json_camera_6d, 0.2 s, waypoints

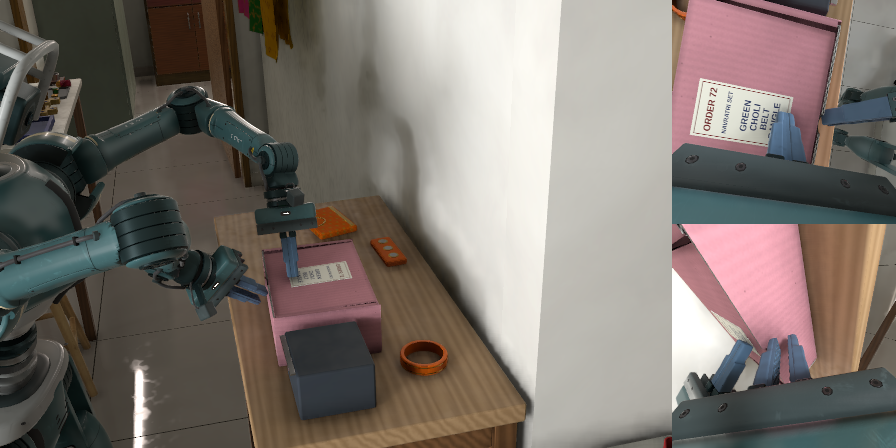R -145 129 1447, 68 34 65, -63 73 27, 12. L -81 86 1460, 13 99 1, -99 13 -10, 0. Base. Camera 801, -5 -91 -42
{"right": {"position": [-0.145, 0.129, 1.447], "rotation": [0.378, 0.595, -0.709, -0.630, 0.726, 0.274], "gripper": 0.012}, "left": {"position": [-0.081, 0.086, 1.460], "rotation": [0.101, -0.003, -0.995, -0.987, 0.127, -0.100], "gripper": 0.000}, "base": [0.000, 0.000, 0.000]}

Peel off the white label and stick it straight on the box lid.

{"right": {"position": [-0.154, 0.123, 1.435], "rotation": [0.358, 0.613, -0.705, -0.689, 0.683, 0.244], "gripper": 0.052}, "left": {"position": [-0.087, 0.078, 1.457], "rotation": [0.108, -0.006, -0.994, -0.988, 0.111, -0.108], "gripper": 0.040}, "base": [0.000, 0.000, 0.000]}
